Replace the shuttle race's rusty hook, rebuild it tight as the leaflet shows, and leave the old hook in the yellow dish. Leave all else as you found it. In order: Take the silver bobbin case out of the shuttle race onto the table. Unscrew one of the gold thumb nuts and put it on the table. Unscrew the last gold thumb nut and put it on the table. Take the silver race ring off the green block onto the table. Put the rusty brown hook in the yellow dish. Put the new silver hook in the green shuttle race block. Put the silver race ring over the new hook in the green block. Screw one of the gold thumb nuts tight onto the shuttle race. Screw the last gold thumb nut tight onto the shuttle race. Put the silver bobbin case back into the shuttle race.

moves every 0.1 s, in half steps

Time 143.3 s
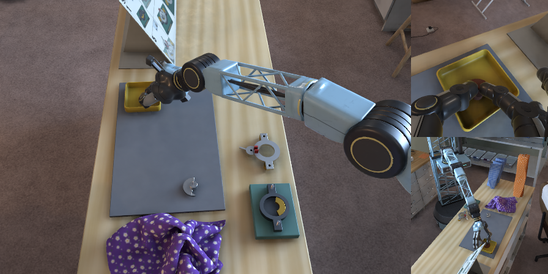C553 R463723465441570540550493586000t500486675i530594676m500509677r470595676e588646363

hold
hold
hold
R500500500
hold
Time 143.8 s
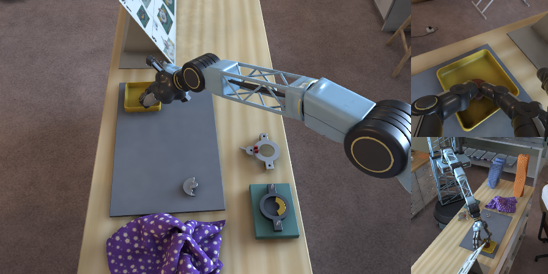C553 R463723465441569540550493586000t500486675i530594676m500509677r470595676e588646363

hold
R500502500t500504498m500492496
Rt500499500m500499500
R500500500m500501500
hold
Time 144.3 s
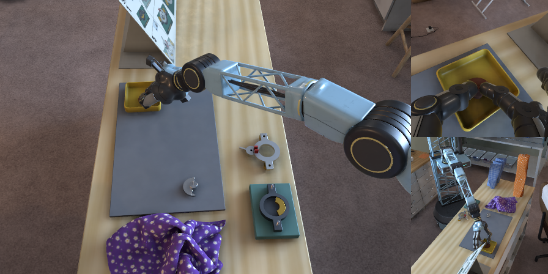C553 R463723465441569540550493586002t500485675i530594676m500510678r470595676e588646363

Rt500499500m500501500
Rm500501500
Rt500495500i500502499m500505500r500502499
Rt500491500i500514493m500511499r500515492
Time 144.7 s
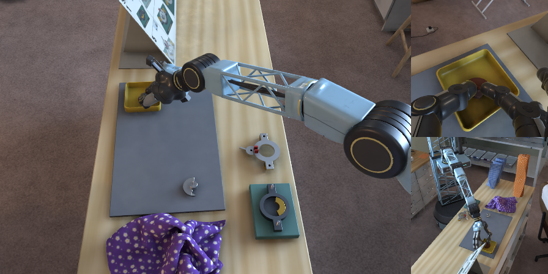C553 R463723465441569540550493586005t500483675i530595676m500512678r470595676e588646363

Rt500487501i500520489m500513500r500520488
Rt500486501m500514501r500520487
Rt500486501i500515489m500513501r500516489
Rt500488500i500512491m500512500r500511492
